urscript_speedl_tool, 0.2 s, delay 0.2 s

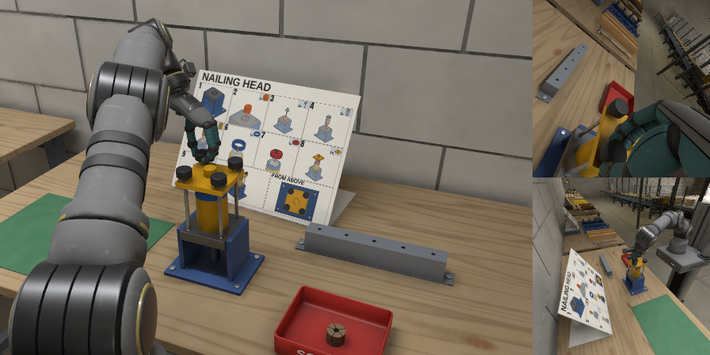R -115 382 805, 0 100 0, 75 0 -67, 20, tips 12 22 104, 20 56 106, 5 55 105. Base. Camera 605, 0 47 88, 100 0 0

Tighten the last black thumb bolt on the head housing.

speedl(in_tool([0.001, 0.000, -0.002, 0.00, 0.00, -0.13]), a=5)
rq_move(238)
set_thumb([0.000, -0.012, 0.003])
set_index([-0.002, 0.007, 0.005])
set_middle([0.000, 0.000, 0.000])
set_base([0.000, 0.000, 0.00])
